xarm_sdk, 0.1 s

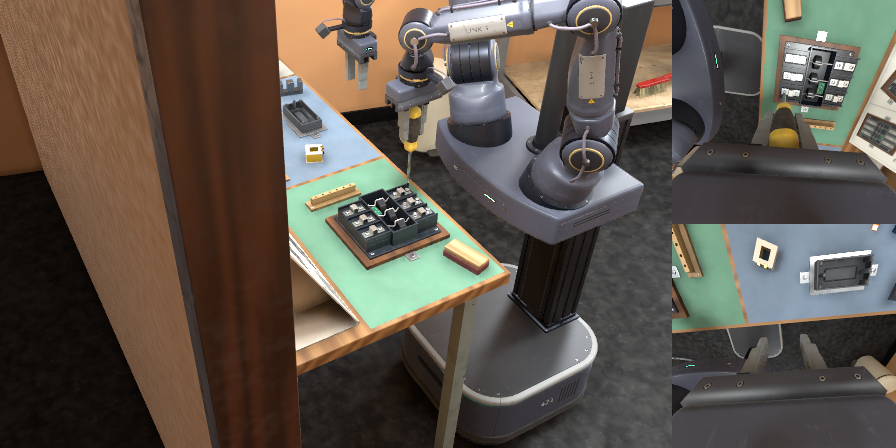R 339 -290 1028, 0 0 -100, 0 -100 0, 45. L 383 15 1068, 0 0 -100, 100 6 0, 29. Base. Camera 1146 1092 1915, -36 -67 -64, -88 48 0
right.set_servo_cartesian([339.5, -290.4, 1027.7, -179.8, 0.1, 0.2])
right.set_gripper_position(351)
left.set_servo_cartesian([383.1, 15.4, 1068.0, -179.9, -0.2, 93.2])
left.set_gripper_position(223)
base.move(0.0, 0.0, 0.0)

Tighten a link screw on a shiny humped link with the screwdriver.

right.set_servo_cartesian([339.4, -290.4, 1027.8, -179.8, 0.1, 0.2])
left.set_servo_cartesian([384.0, 13.3, 1067.4, -179.9, -0.3, 93.1])
left.set_gripper_position(2)
